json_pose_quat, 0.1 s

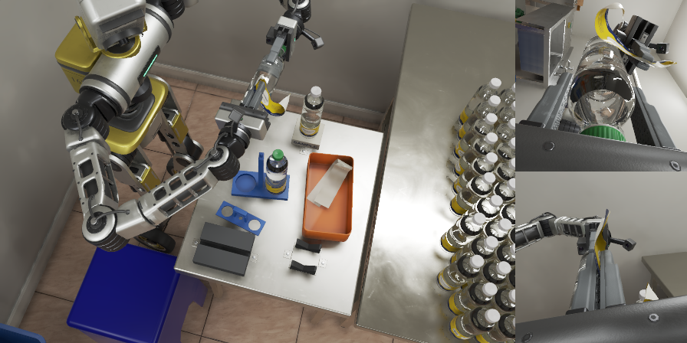R 433 -30 446, 0 100 1, 98 0 18, 2. L 422 81 380, 0 -100 0, 0 0 100, 57. Base. Camera 678 -643 1393, -16 40 -90, 93 37 0
{"right": {"position": [0.433, -0.030, 0.446], "rotation": [0.455, -0.453, -0.540, -0.544], "gripper": 0.002}, "left": {"position": [0.422, 0.081, 0.380], "rotation": [0.707, 0.707, -0.001, 0.001], "gripper": 0.057}, "base": [0.000, 0.000, 0.000]}

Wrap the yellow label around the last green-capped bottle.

{"right": {"position": [0.433, -0.029, 0.446], "rotation": [0.449, -0.446, -0.545, -0.550], "gripper": 0.000}, "left": {"position": [0.422, 0.081, 0.381], "rotation": [0.711, 0.704, 0.000, 0.001], "gripper": 0.048}}
